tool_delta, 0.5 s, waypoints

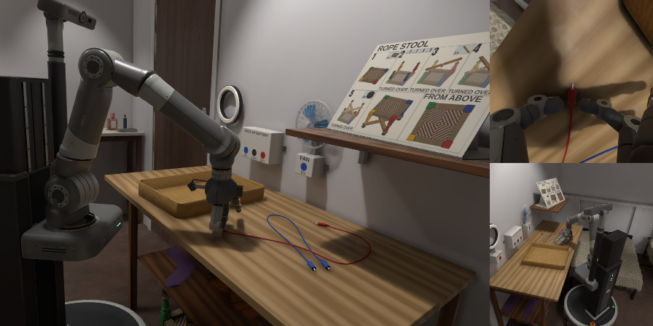R -41 427 954, 4 99 11, 17 -11 98, 22, tips 0 -24 158, 30 124 157, 0 21 160, -30 125 157. Base. Camera 439, 2 22 98, 100 -8 0

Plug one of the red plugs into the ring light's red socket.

R498500505498572504499t500500500i500500501m500501500r500499500 B500500500
